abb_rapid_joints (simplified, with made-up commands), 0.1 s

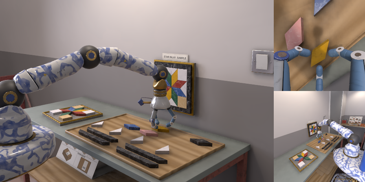R joints 14 64 -15 50 14 68 -35, 650 -219 26, 0 0 -100, 99 14 0, 50, tips 0 -33 134, 28 16 134, -28 17 134. Torso joints 538. Base. Camera -325 -1110 491, 67 71 -22, 73 -69 -2
MoveAbsJ [14.4,63.5,-14.6,50.1,14.0,67.6,-34.5], v10, fine, tool0;
g_MoveTo 49.6;
Set_thumb [0.0,-33.1,134.2];
Set_index [28.3,16.2,133.9];
Set_middle [-28.2,16.5,133.7];
Set_torso [538.3];
Set_base [0.0,0.0,0.0];

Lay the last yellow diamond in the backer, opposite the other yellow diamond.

MoveAbsJ [14.4,64.2,-14.4,50.4,14.1,66.6,-34.6], v80, fine, tool0;
g_MoveTo 49.8;
Set_thumb [0.0,-33.6,134.8];
Set_index [28.7,15.8,134.0];
Set_middle [-28.4,16.7,133.8];
Set_base [-0.1,-0.1,0.0];
